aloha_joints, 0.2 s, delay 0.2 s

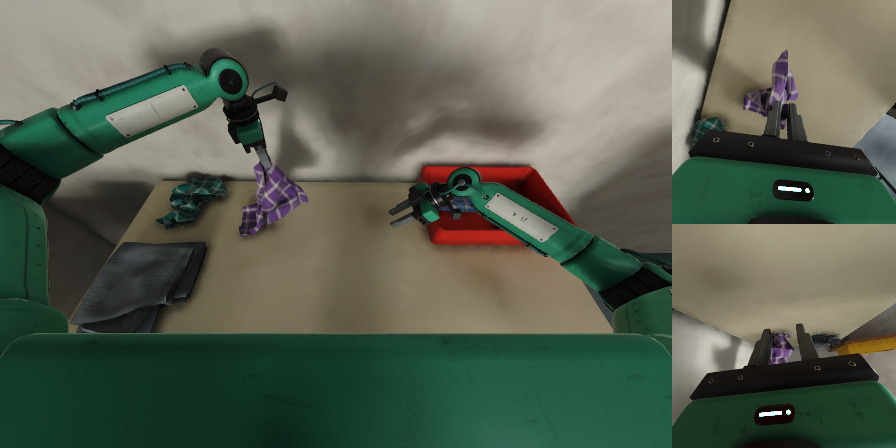R joints 42 52 -54 105 -84 63 127, 543 -177 153, 2 68 -73, -100 3 0, 35. L joints 87 42 -81 99 91 -90 -16, 610 183 313, 3 -12 -99, -96 -30 0, 10. Torso joints 726. Base. Head 0 54. Camera 129 0 706, 58 0 -82, 0 -100 0
[1.525, 0.738, -1.415, 1.728, 1.594, -1.575, -0.282, 0.09, 0.738, 0.915, -0.945, 1.827, -1.471, 1.101, 2.213, 0.32, 0.726, 0.000, 0.000, 0.000, 0.001, 0.951]

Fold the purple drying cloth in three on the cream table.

[1.609, 0.723, -1.404, 1.842, 1.677, -1.655, -0.274, 0.05, 0.658, 0.985, -0.895, 1.885, -1.377, 1.030, 2.158, 0.32, 0.722, 0.000, 0.000, 0.000, -0.002, 0.952]
